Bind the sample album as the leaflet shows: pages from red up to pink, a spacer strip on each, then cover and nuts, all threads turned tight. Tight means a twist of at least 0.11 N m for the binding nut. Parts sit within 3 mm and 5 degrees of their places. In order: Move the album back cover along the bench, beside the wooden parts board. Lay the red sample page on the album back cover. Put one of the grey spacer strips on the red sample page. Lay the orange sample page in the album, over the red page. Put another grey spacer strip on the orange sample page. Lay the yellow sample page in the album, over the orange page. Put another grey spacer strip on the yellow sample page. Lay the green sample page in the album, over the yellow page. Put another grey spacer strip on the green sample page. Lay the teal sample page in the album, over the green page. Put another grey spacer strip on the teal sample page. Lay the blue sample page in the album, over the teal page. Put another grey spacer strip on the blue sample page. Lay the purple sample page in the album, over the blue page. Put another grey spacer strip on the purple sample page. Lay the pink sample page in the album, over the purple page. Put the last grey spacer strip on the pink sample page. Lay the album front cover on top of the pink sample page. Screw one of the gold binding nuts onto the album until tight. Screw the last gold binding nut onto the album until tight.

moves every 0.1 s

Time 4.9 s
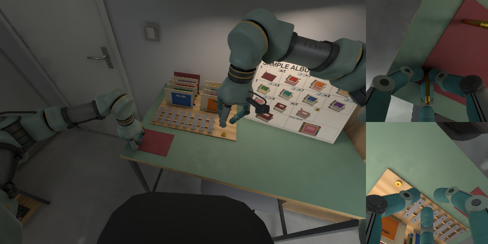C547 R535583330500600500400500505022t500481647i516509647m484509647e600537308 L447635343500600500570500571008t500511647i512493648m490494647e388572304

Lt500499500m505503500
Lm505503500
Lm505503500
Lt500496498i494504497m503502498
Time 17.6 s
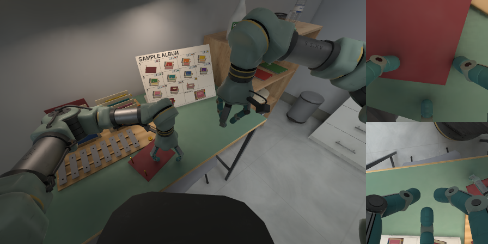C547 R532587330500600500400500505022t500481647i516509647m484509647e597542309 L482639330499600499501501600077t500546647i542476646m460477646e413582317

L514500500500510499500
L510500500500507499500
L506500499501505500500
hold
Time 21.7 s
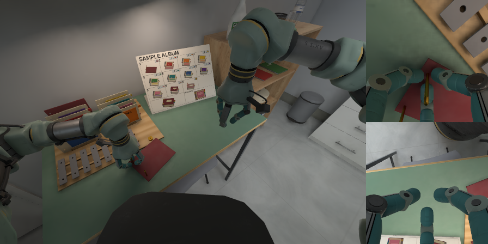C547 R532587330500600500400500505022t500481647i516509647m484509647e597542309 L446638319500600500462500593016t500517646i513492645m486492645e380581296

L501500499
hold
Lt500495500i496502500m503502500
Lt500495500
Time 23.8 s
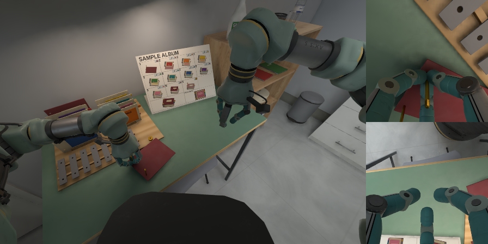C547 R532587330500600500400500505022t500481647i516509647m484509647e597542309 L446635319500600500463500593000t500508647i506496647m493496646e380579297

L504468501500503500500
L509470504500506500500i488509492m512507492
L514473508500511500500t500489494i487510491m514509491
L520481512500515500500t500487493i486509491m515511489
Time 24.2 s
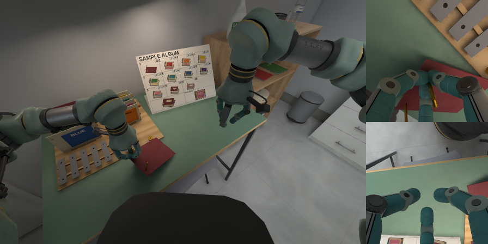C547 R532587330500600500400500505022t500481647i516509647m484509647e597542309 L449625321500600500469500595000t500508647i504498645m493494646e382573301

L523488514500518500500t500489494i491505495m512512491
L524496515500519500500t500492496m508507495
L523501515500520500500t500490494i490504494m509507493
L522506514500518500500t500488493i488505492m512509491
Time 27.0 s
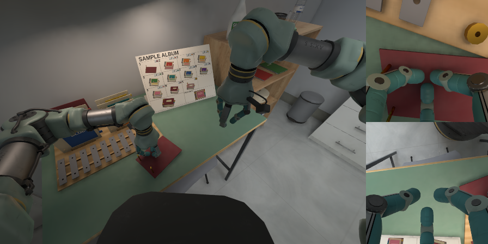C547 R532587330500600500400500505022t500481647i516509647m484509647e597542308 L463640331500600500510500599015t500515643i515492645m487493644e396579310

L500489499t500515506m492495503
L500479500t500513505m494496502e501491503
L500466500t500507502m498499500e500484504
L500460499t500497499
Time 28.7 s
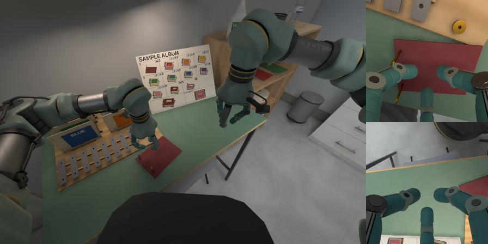C547 R532587330500600500400500505022t500481647i516509647m484509647e597542308 L463624331500600500510500599030t500523646i520489647m480488647e396571312

L500498497500501500500t500511500i509494500m490495500
L500498495500502500500t500519500i516490500m483490500
L499499494500503500500t500521500i519489500m480489500
L499499493500504500500t500515500
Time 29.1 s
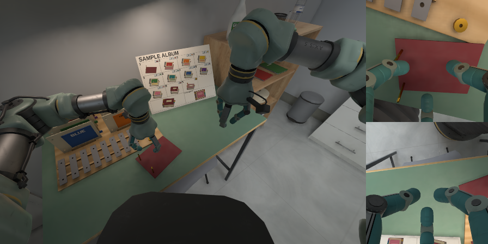C547 R532587330500600500400500505022t500481647i516509647m484509647e597542308 L463624330500600500512500599062t500540647i533481647m466481647e395570312

L499499493500504500500
L499499493500504500500m497498500
L499498493500504500500
L499498492500504500500
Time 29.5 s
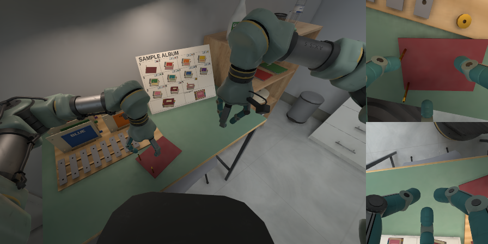C547 R532587330500600500400500505022t500481647i516509647m484509647e597542308 L462624328500600500517500599078t500547647i540476647m459476647e394570311

L499498492501504500500
L499499492501504500500
L499499493500504500500
L499499493500504500500
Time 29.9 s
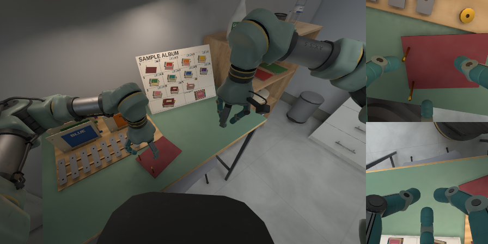C547 R532587330500600500400500505022t500481647i516509647m484509647e597542308 L462624326500600500521500598079t500548647i541476647m459476647e394570311

L499499493500504500500
L499498493500504501500
L499498493500503501500
L499498494500503500500
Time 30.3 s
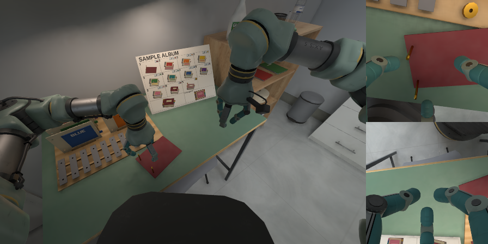C547 R532587330500600500400500505022t500481647i516509647m484509647e597542308 L462624324500600500526500596079t500548647i541476647m459476647e393570310

L500500495
L500502497
L500506498
L500512499
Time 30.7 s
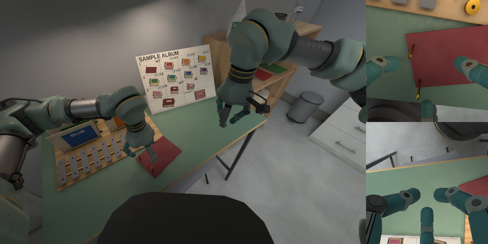C547 R532587330500600500400500505022t500481647i516509647m484509647e597542309 L461625323500600500528500596079t500548647i541476647m459476647e393570310

L500519499
L501523499
L501525499
L501522499500501500500
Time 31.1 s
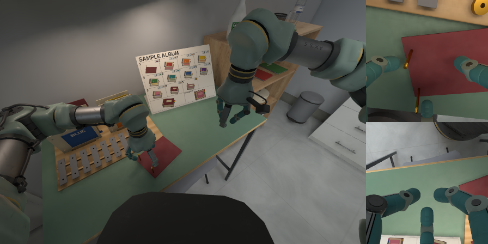C547 R532587330500600500400500505022t500481647i516509647m484509647e597542308 L462632323500600500528500596079t500548647i541476647m459476647e393575309

L500519499500502500500
L501513498500505500500
L502508498500508500500
L503502499501511500500
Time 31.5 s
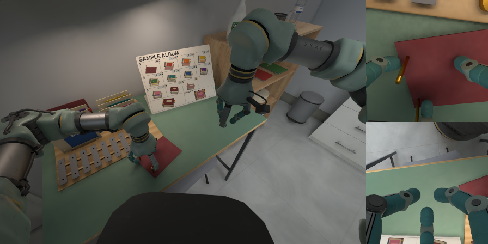C547 R532587330500600500400500505022t500481647i516509647m484509647e597542308 L462638323500600500532500595079t500548647i541476647m459476647e393578308

L504500499501513500500
L505499500501514500500
L506499500500514500500
L507499501500514500500
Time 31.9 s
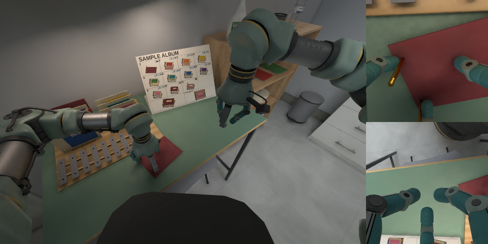C547 R532587330500600500400500505022t500481647i516509647m484509647e597542309 L463639323500600500546500589079t500548647i541476647m459476647e395577310

L508499501500514500500
L508499501500514500500
L508499501500514500500
L508499501500514500500
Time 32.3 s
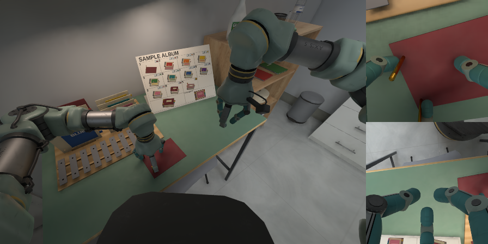C547 R532587330500600500400500505022t500481647i516509647m484509647e597542308 L466639324500600500562500578079t500548647i541476647m459476647e397576312

L508500500500514500500
L507500500500514500500i501500500
L506499501500513500500
L505499501500510500500
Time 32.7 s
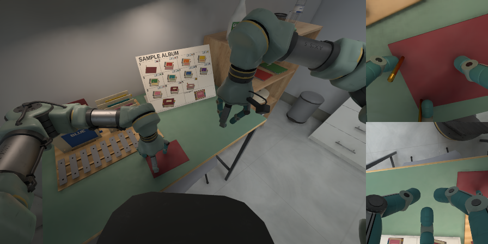C547 R532587330500600500400500505022t500481647i516509647m484509647e597542309 L468639324500600500574500567080t500548647i542476647m459477647e399574313

L504499500500507500500
hold
Li500501500
Li499501500
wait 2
L500498499500498500500
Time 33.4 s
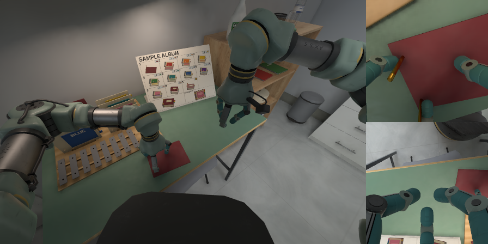C547 R532587330500600500400500505022t500481647i516509647m484509647e597542308 L469639324500600500578500562080t500548647i542476647m459477647e401574314

L499497500500495500500
R498500500499498503500 L499493500500491500500
R494502501497494507500 L499488501500490500500
R488506504494489515500 L499477500500492500500
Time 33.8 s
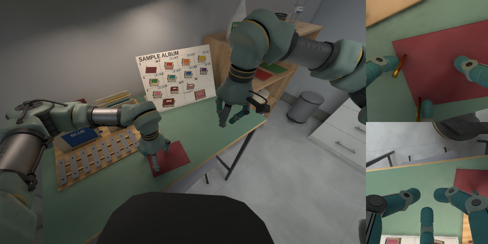C547 R532588330498600499400498503022t500481647i516509647m484509647e598543308 L469638325500600500574500567079t500548647i541476647m459476647e400574314

R483511506492486523500 L500467500
R477515509490484532500 L500466499
R474517510489483538500 L500472499t500496500i496502500m504502500
R471519512490484543500 L494481500500497500500t500488500i490506500m510506500
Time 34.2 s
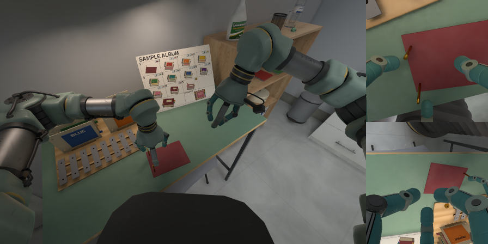C547 R523592333466593483408464486022t500481647i516509647m484509647e600558308 L469627325500600500570500571078t500547647i541477647m459476647e400567315

R470519512491485545500 L487485502501492500500t500488500i490506500m510506500
R469520512493487546500 L473485506501485501500t500488500i489506500m511506500
R469520511494489546500 L460480509501479501500t500488500i489506500m511506500
R469521510496491547500 L447474512501475501500t500488500i489506500m511506500
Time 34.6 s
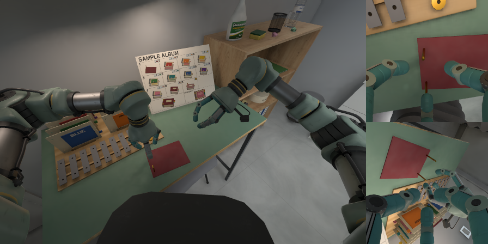C547 R511599337428560465444420479022t500481647i516509647m484509647e598582305 L461622327499600501559500581049t500532647i529483647m471483647e393564311

R468521510497493546500 L439470514501474500500t500487500i489506500m511506500
R470519509500495543500 L435470515502474500500t500497499i497502499m503502499
R473517508502497537500 L433470517502475500500t500493497i491505496m509505496
R480512505503498528500 L433474518502475501500t500499499i498501499m502501499
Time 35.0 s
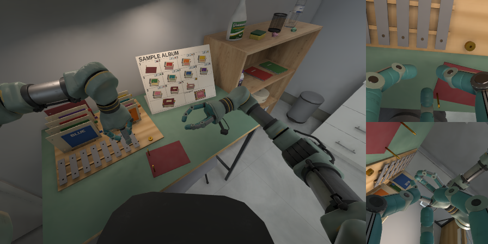C547 R501604340411519458488403480022t500481647i516509647m484509647e586601303 L442613332499600502534498594030t500522646i520488646m480488646e378558298

R487508503503499519500 L433476521502474501500t500494499i493504498m507504498
R494503501502500511500 L434480523502474501500t500491498i490506496m510506496
L434482524502474501500t500488495i486508493m514508493
L434484525502475501500t500502501i502499501m498499501
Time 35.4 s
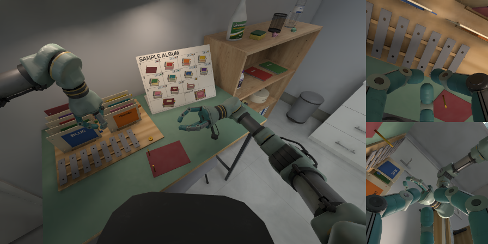C547 R497607342409500457511403477022t500481647i516509647m484509647e580606302 L419605339498600504504496600011t500514644i511493643m489493643e369554287

L433485525502474500500t500507504i508496505m492496505
L433489526502474500500
L434493525502474500500
L440499523503475501500t500501500
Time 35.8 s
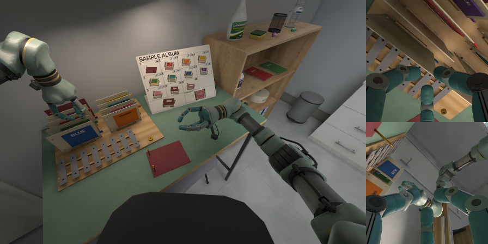C547 R497607342409500458511403477022t500481647i516509647m484509647e580606302 L391601350497600505469495595021t500519647i516491646m484491646e366552282

L448503520503476500500
L462505515502480501500
L475504510502485500500
L488502504501492501500
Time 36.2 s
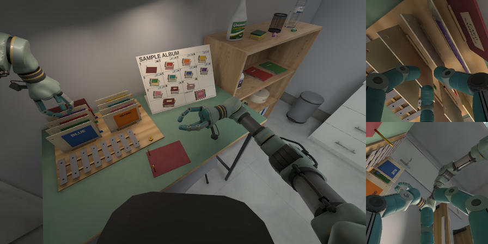C547 R497607342409500458511403477022t500481647i516509647m484509647e581606302 L377602356496600506447493585022t500519646i517491647m483491647e367553283

hold
hold
hold
L501498499
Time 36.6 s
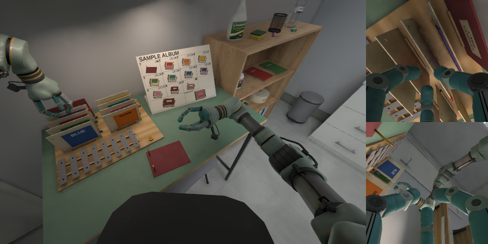C547 R497607342409500458511403477022t500481647i516509647m484509647e580606302 L374603356495600506443492582022t500519646i517491647m483491647e366554283

hold
L501500499
L501502499
L501507500
L500512500500499499500
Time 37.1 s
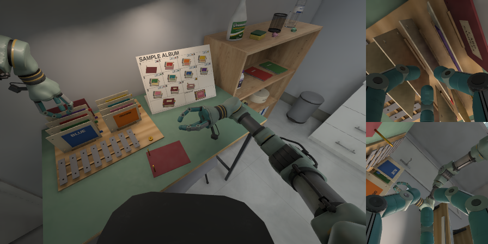C547 R497607342409500458511403477022t500481647i516509647m484509647e580606302 L374605357495600506443492582022t500519646i517491647m483491647e366554283

L500516501
L500518501499500499500
L500516501
L500512500
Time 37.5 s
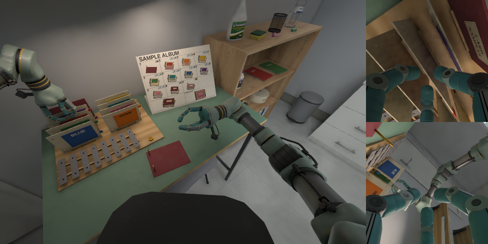C547 R497607342409500458511403477022t500481647i516509647m484509647e580606302 L374612357496600505443494582022t500519646i517491647m483491647e367557284

L501507499t500495500i495502500m504502500
hold
Lt500495500i495502500m505502500
L501498499t500495500i495503500m505503500
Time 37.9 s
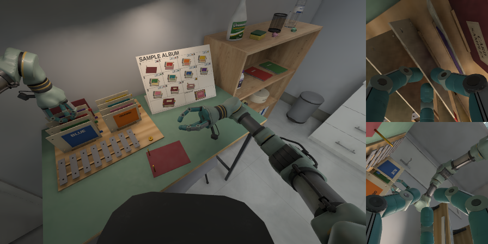C547 R497607342409500458511403477022t500481647i516509647m484509647e580606302 L374613357496600505443494582012t500514647i512493647m487493647e367558284

Lt500495500i495503500m505503500
Lt500495500i495503500m505503500
Lt500495500i495503500m505503500
Lt500501500i499501500m505503500
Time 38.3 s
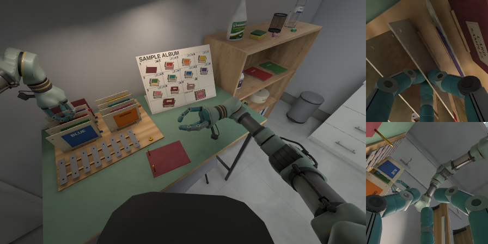C547 R497607342409500458511403477022t500481647i516509647m484509647e580606302 L374613358496600505443494582003t500510647i508495648m492495648e367558284

Lt500497498i496503497m504503497
Lt500490494i488508492m511507492
Lt500483491i482511487m516510487
Lt500482490i481512486m518512486
hold
Lt500484491
hold
Lm517512487
L501496498
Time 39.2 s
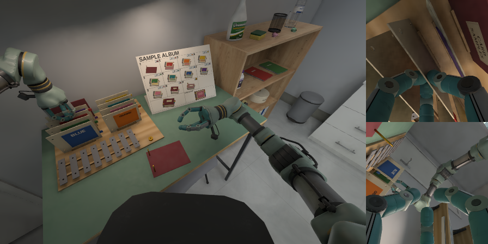C547 R497607342409500458511403477022t500481647i516509647m484509647e580606302 L374613358496600505443494582000t500508646i506496646m494496646e367558284

L501493498
L502487497501500501500
L504478496503500502500
L507467491507500505500
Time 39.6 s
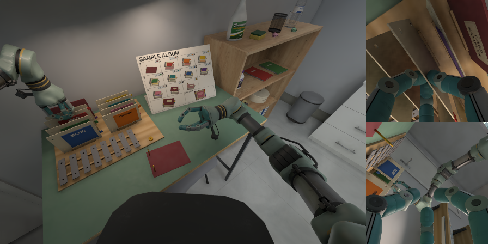C547 R497607342409500458511403477022t500481647i516509647m484509647e580606302 L374610357496600506443492582000t500508646i506496646m494496646e367557283

L510455485512500508500
L516449477516500511500i483513487
L524446471519500513500
L534453469517500512500
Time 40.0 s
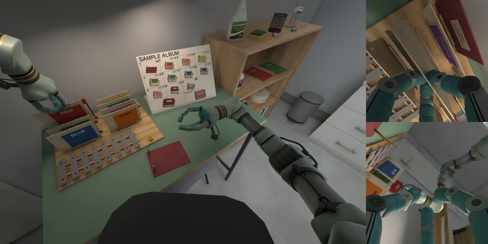C547 R497606342409500458511403477022t500481647i516509647m484509647e580606302 L378594351484596523445472579000t500508646i506496646m494496646e362552274

L545463471511501508500
L555477476503502503500m516513487
L565488482496503498500
L570496486490503495500
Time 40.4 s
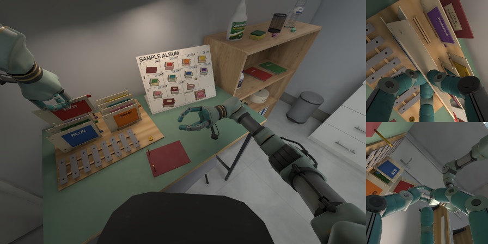C547 R497606342409500458511403477022t500481647i516509647m484509647e580606303 L393584344477592533449460576000t500509646i506496646m494496646e362549275

L573501487486504493500
L573504487484504491500
L573507488483504490500
L572508488482504490500
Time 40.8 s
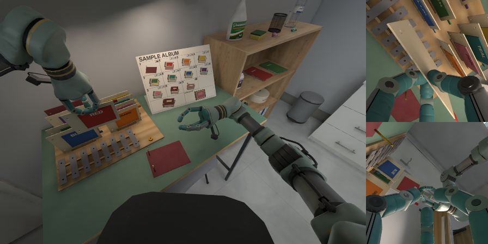C547 R497607342409500458511403477022t500481647i516509647m484509647e580606302 L421585339488598516449480584000t500509646i505496646m494496646e372546291

L572509488482505490500
L572508488482505490500
R502498498501500500500 L573509488482505489500i484513487
L569508489483504490500
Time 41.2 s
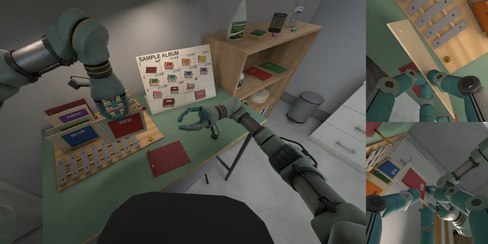C547 R497607342409500458511403477022t500481647i516509647m484509647e580606302 L446589335500600495453505588000t500509646i506496646m494496646e387550306

L563508489485504491500
L550506491488503493500
R500499498 L536504493492502494500t500483490m515513488
L521501496495501496500
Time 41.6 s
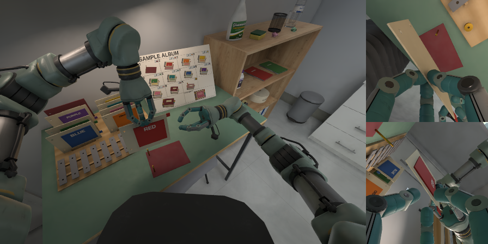C547 R497606342409500458511404476022t500481647i516509647m484509647e580606302 L466592331509597478458524588000t500509646i506496646m494496646e400556315

L510500497
hold
Li485514488
hold
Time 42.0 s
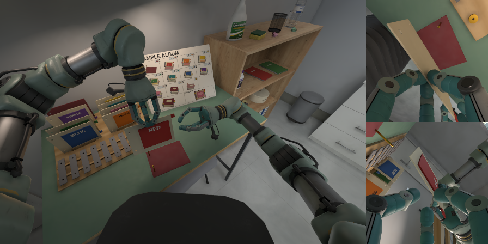C547 R497607342409500458511404476022t500481647i516509647m484509647e580606302 L468592331511597476459526587000t500509646i506496646m494496646e402557316

hold
R497498497 Lt500479486i480516483m519516483
R493497495499500500500 Lt500478486i479517482m520517482
R487497491
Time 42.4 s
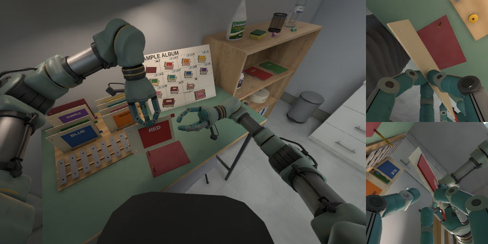C547 R495606341409500458511403477022t500481647i516509647m484509647e580607302 L468592331511597476459526587000t500508646i505497646m494497646e402557316

R483498489499499500500
R481498488
R480499489
R481498490
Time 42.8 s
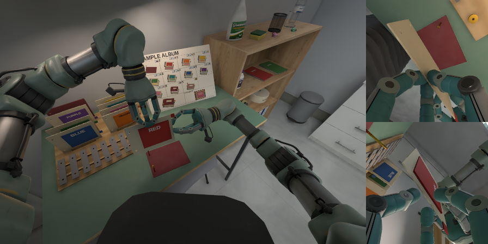C547 R490606338410499457511403477022t500481647i516509647m484509647e578609301 L468592331511597476459526587000t500508646i505497646m494497646e402557316

R482499491
R486498492e490506499
R490499493t500505500i496498500m504498500
hold
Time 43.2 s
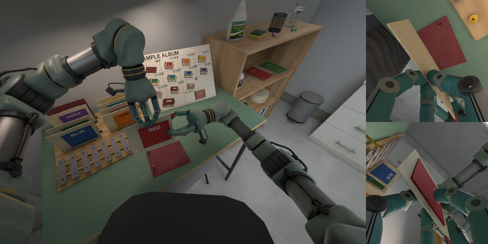C547 R484606335410499457511403477018t500484647i515509647m485509647e575611301 L468592331511597476459526587000t500508646i505497646m494497646e402557316

Rt500505500i496497500m504497500
Rt500505500i495497500m505497500
Rt500505500
Rt500505500i495497500m505497500
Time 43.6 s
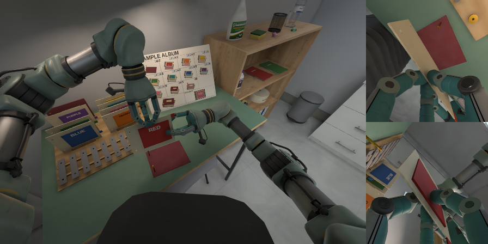C547 R484606335410499457511403477009t500489647i511506647m489506647e574611300 L468592331511597476459526587000t500508646i505497646m494497646e402557316

Rt500500499i499500499m505497499
Rt500499499m506497499
Rt500502499i497498499m504498499
Rt500511496i487492493m511495493
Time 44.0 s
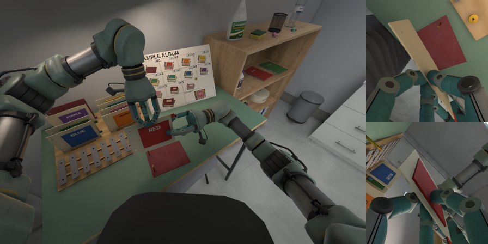C547 R484606335410499457511403477006t500489647i512506648m492504647e574611301 L468592331511597476459526588000t500508646i505497646m494497646e402557316

Rt500518491i477487485m520490485 Li481517483m519517484
Rt500522487i471484478m526486479
hold
Rt500519488m524488481
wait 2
Lt500483489i484512488m515512488
Lt500494497i495505497m505505497
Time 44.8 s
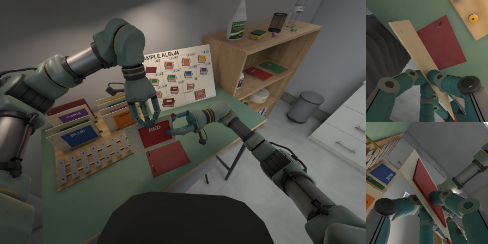C547 R484606335410499457511403477000t500493646i510506647m494502645e574611301 L468592331511597476459526588000t500509646i505497646m494497646e402557316

Lt500501500i501500500m499500500
Lt500502500i502499500m498499500
Lt500502499i503498499m497498499
Lt500503499i503498499m496498499
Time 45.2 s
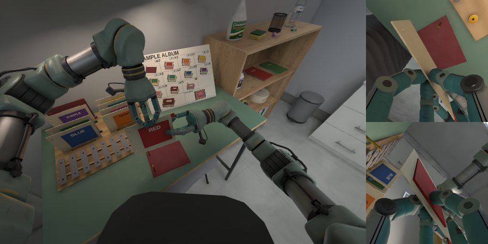C547 R484606335410500457511403477000t500493646i510506647m494502645e574611301 L468592331511597476459526587004t500512647i508495646m492495646e402557316

Lt500507499i507496500m492496500
Lt500506500
Lt500503500i505497501m495497501
Lt500500501m498499501
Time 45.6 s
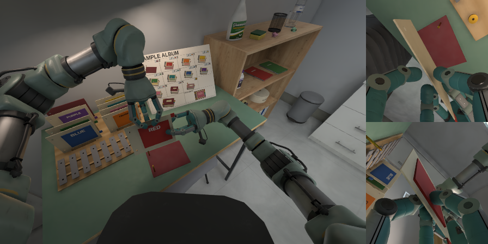C547 R484606335410500457511403477000t500493646i510506647m494502645e574611301 L468592331511597476459526587018t500518646i514492646m485491646e402557316

L500497499
L499491501
L499483503
L498477504
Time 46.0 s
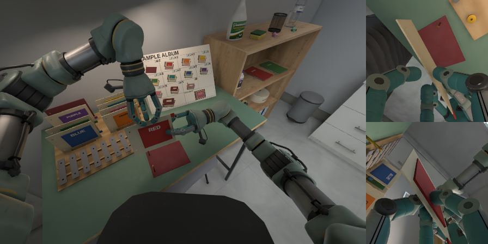C547 R484606335410500457511403477000t500493646i510506647m494502645e574611300 L468589332511597476459526587019t500517647i515491646m485491647e402555316

R500498498499500500500 L498476504
R502499499497501498500 L499483503e503491501
R503501499494501496500 L500491501
R506504499489501493500 L501497499
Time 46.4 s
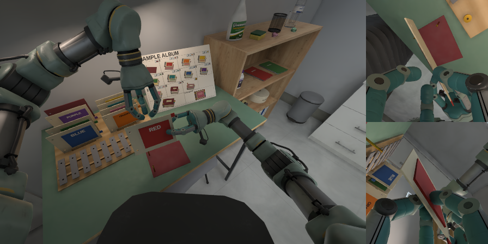C547 R484606335409500458509402480000t500493646i510506647m494502645e575611300 L467584333511597476459526587019t500517647i515491646m485491647e403551316

R508507498483501490500
R511509499477502486500
R513511499472503483500
R514511499470504481500
